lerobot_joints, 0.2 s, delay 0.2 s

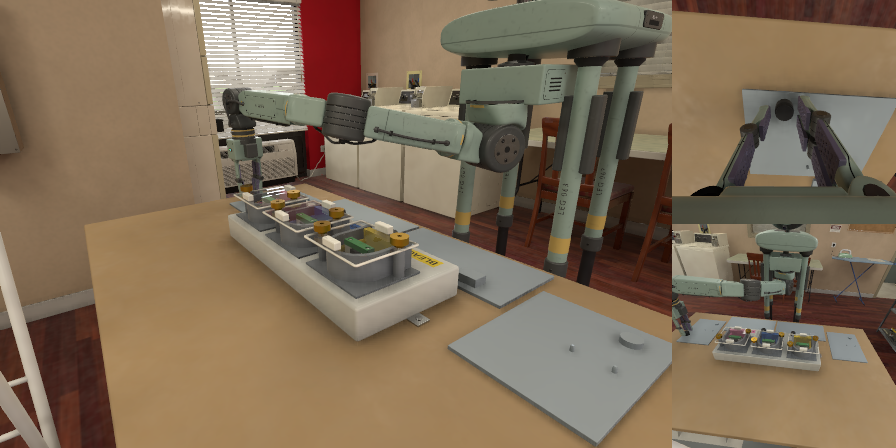R joints 20 104 92 62 77 94 8, 625 -505 34, 0 0 -100, -100 0 0, 34. Torso joints 589. Base. Camera 1073 500 309, -56 -75 -34, -79 61 -3
{"j1.pos": 20.2, "j2.pos": 103.6, "j3.pos": 92.3, "j4.pos": 61.6, "j5.pos": 76.8, "j6.pos": 94.3, "j7.pos": 8.0, "grip.pos": 29, "t1.pos": 588.6, "forward.pos": 0.0, "left.pos": 0.0, "turn_left.pos": 0.0}

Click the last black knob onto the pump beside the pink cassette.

{"j1.pos": 20.0, "j2.pos": 102.9, "j3.pos": 92.6, "j4.pos": 62.3, "j5.pos": 77.2, "j6.pos": 93.5, "j7.pos": 7.8, "grip.pos": 29, "t1.pos": 588.6, "forward.pos": 0.0, "left.pos": 0.0, "turn_left.pos": 0.0}
